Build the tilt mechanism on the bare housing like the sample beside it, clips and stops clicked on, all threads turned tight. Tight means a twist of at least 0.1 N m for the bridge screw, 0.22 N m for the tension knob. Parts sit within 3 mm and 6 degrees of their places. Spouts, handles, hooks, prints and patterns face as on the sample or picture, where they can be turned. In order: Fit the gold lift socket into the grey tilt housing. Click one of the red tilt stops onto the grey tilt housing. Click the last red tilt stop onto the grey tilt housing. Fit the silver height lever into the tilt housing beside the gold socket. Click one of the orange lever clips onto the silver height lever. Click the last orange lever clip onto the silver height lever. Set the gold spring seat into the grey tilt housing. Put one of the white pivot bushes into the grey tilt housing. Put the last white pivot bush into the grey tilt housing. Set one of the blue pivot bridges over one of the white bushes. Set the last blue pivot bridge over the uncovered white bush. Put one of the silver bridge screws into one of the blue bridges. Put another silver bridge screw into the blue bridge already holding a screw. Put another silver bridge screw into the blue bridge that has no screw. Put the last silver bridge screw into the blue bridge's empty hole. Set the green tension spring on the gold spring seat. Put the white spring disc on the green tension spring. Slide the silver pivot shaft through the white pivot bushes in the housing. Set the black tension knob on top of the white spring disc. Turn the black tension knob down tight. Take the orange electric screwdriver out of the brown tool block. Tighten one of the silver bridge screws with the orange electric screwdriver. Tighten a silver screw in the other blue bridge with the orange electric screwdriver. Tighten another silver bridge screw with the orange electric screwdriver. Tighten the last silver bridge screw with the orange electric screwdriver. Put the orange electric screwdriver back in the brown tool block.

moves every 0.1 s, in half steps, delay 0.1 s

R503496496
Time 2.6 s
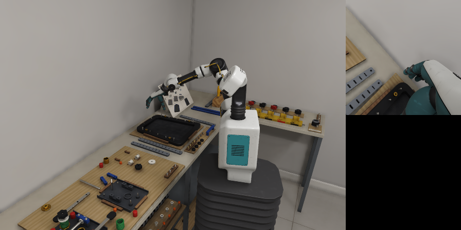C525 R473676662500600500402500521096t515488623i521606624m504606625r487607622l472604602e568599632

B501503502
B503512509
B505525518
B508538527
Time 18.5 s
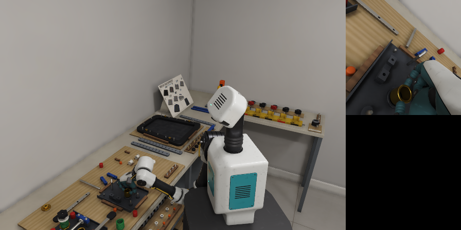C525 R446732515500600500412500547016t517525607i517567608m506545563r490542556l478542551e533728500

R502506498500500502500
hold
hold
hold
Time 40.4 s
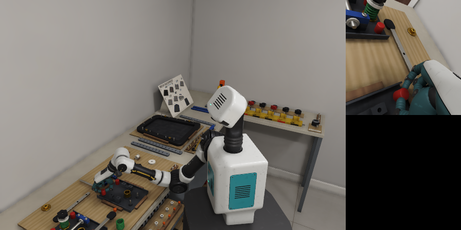C525 R414733516500600500402500480008t519530607i519562609m507545563r489544556l477542551e510717520

R504500499t501512494i502485491
R502504498
R502506498
R502508498t500512494
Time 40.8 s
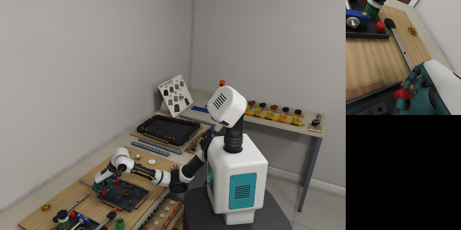C525 R415734516501600500402501480008t519530607i518562609m507545563r490544555l477542551e510717521

R502504498
R502502498
hold
hold
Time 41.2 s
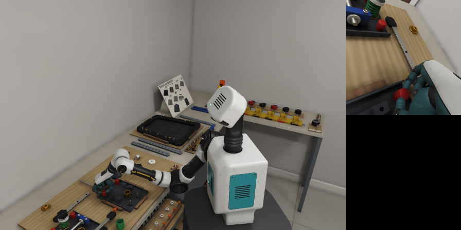C525 R415735516501600500402501480008t519530607i518562609m507545563r490544555l477542551e511717520

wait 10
R502504498
R502512498
R502520498
R502530498t500515493i504483490
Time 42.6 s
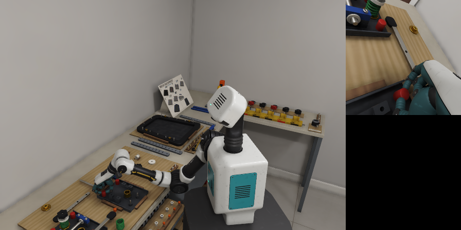C525 R415735516500600500402500480009t519530607i518562608m507545563r490544555l477542551e511717520

R504538499500500498500t500517491i504481488
R504536499t501520490i505479487
R507534497t502523487i505478488
R505528495t502526485i505477487
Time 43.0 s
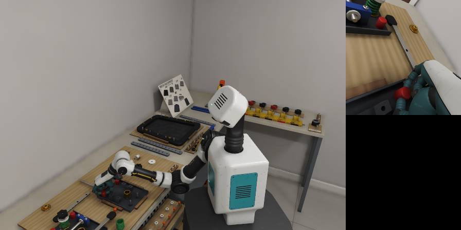C525 R414738516498600500402498480009t518530606i518561605m507545563r490544555l477542551e512718520

R505518495t502527484i505476486
R505506495
R505494495
R505482495
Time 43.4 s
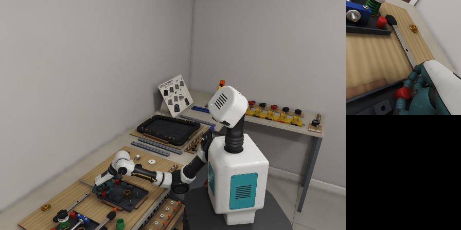C525 R414737516499600500402499480008t518530607i518561606m507545563r490544555l477542551e512718520

R505482495
Ri506475483
hold
hold
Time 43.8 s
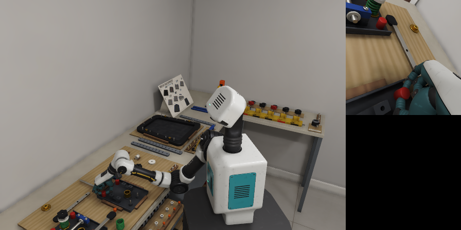C525 R414737516501600500402500480008t519531608i518562608m507545563r490544555l477542551e512718520

hold
R502496498
hold
hold
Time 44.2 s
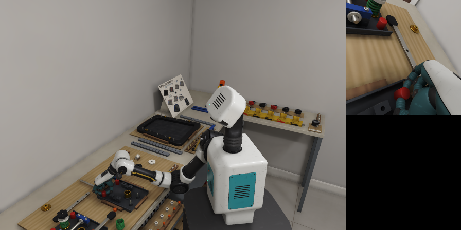C525 R415737516500600500402500480008t518531608i518562608m507545563r490544555l477542551e512718520

hold
R502496498500500500500
hold
hold
hold
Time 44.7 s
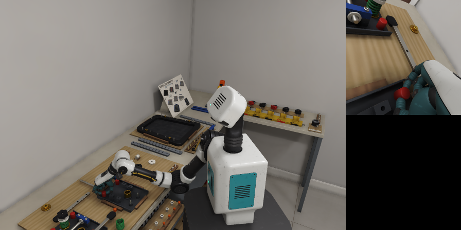C525 R415737516499600499402499480008t518531608i518562608m507545563r490544555l477542551e512718520

hold
Rt501514492i503485492
Rt500501500i500499500
Rt500498500i500502500
Rt500496500i500504500
Rt499492500i499508500m500499503r500499502l500500501
Ri499508500m500499506r501497504l501498505
Rt499497499i499505500r500498504l501499504
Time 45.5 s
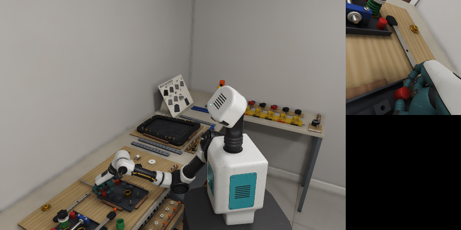C525 R415737516500600500402500480015t518526608i518566608m507545563r490543556l477542551e512718520

Rt499501498i500501500m500500506r500498507l501498506
R500488498m500500506
R500474498l501499504
R493458493500502500500r500500502
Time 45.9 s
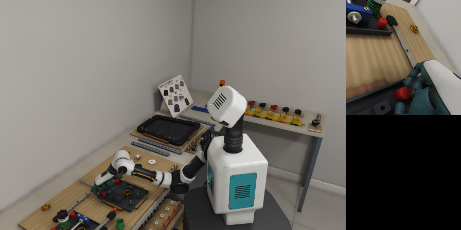C525 R415737516500600500402500480019t517523607i517571608m507544571r490540563l478539557e512718520

R482452486500508498500r500500502
R468458477500518498500
R457472469500528500500m500500501
R450486464502536500500
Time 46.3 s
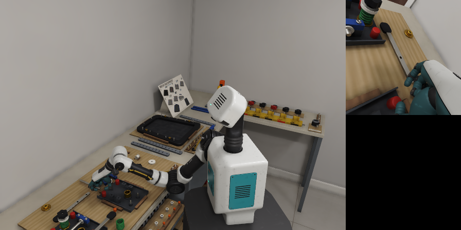C525 R412730515500600499401500483019t517524606i517570608m507544574r490540565l479539559e506715516

R441498458502538500500
R433506455502538500500
R431512454500536500500
R429514454500538502500
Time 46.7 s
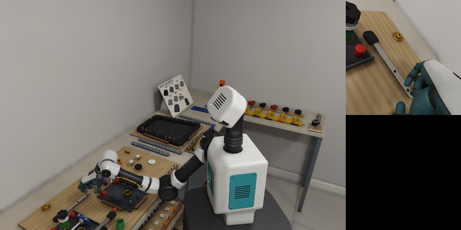C525 R400729507501600500400501509019t517524606i517570608m507544574r490540566l479539559e496712500

R427518453502538502500
R433524455502538502500
R446526461502536500500
R464524473502530500500
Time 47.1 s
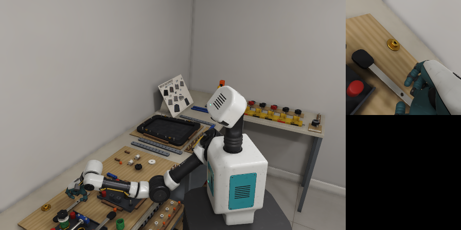C525 R386732498501600499406501533019t517524606i517570608m507544574r490540566l479539559e487702488

R479520484502518502500
R491514492500508502500
hold
R500498498
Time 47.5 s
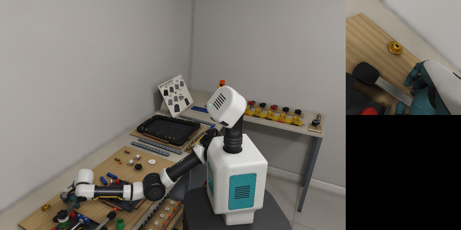C525 R380737494501600500411501547019t517524606i517570608m507544574r490540566l479539559e482696484

hold
hold
R502502500t501505500i501495500
R502508502502498500500
R501514504i500495500
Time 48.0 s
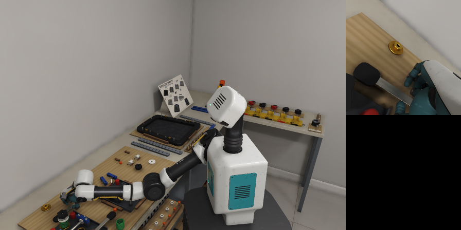C525 R380738494500600500412501547015t517526607i518568608m507544574r490540566l479539559e482696484

R500512502t500502500i500495500
Ri500495500
R502500498t500502500i501495500
Rt500503500i501495500
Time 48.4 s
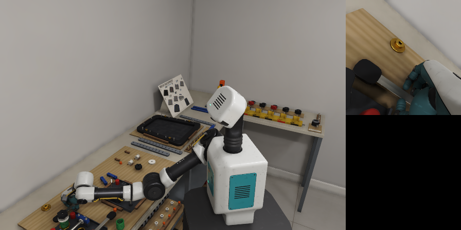C525 R380741495501600500411500546009t518529607i518563608m507544574r490540566l479539559e482696485

Rt500504500i501495500
Rt500500499i500499500
Rt500501498i500498498m500500499
Rt501504498i501496497m500500497r500500497l500501498
R502494498t501506498i501494497l501500497
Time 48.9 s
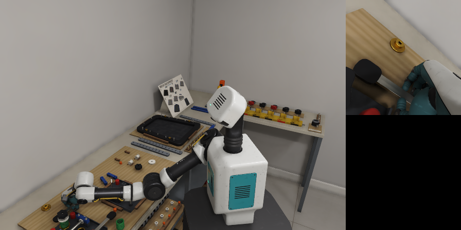C525 R380741495500600500411500546006t517530606i518559608m507544574r490540566l479539559e482696485

R502482500m500500497r500500497l501500497
R504468503t500506498i501493497m500500497r500500497l501501498
R508452510500508502500m500500497l501500498
R515444519500518502500t500505497m500500497r500500497l500500498
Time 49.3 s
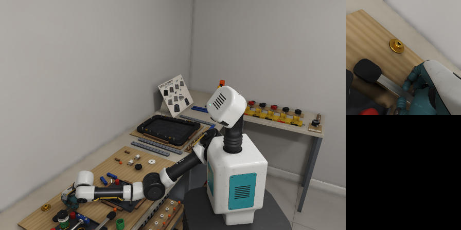C525 R380739495501600500411500546005t518532607i518559608m507544570r490540562l479539556e482696485

R517446526500528500500
R519452528500536500500m500500497r500501497l500500498
R522458533500542500500
R525460537500544500500m500500497r500501498l500501498
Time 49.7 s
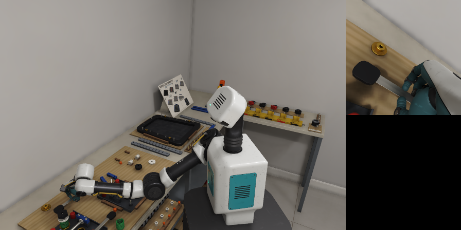C525 R383730500500600500420500560004t518532607i519559609m507544567r490540559l479539554e482696485

R527460542500544500500
R528462544500542498500m500501498r500501499
R528466544500542498500
R529468542500542500500m500501499r500501499l500501499
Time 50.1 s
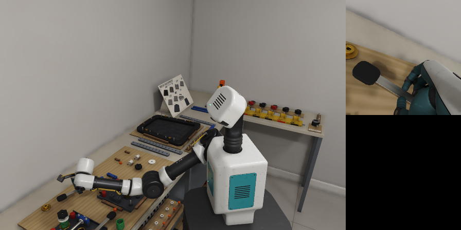C525 R387723508500600499441500580004t518532607i519559609m507544564r490541557l478540552e481694487

R527470540500542500500
R527468542502542500500
R527468542502544498500r499501499
R527468540500542500500
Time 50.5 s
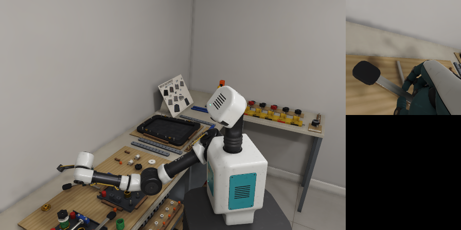C525 R392718516500600500466500594005t518532607i519559609m507545563r490542556l478541551e478692489

R527468542500542500500
R528468544500542500500
R530468544500542500500
R530472544500542500500
